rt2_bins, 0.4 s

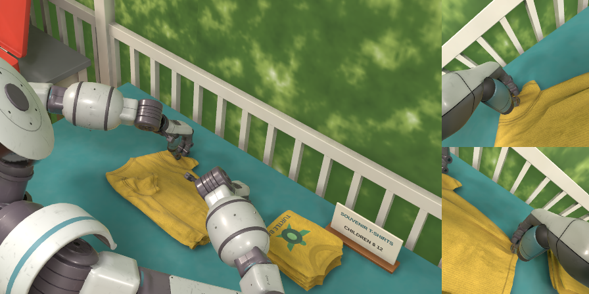R 730 -125 20, 0 0 -100, 100 -5 0, 0, tips 23 53 150, 30 71 154, 6 69 152. L 816 178 20, 0 0 -100, -100 4 0, 0, tips 23 -53 150, 30 -71 153, 6 -67 152. Base. Camera -318 -859 1414, 60 45 -66, 65 -76 6

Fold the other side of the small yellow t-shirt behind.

0 129 129 129 129 125 128 255 128 129 128 128 126 128 128 127 128 127 128 132 128 125 128 255 128 126 128 128 129 128 128 128 128 128 128 128
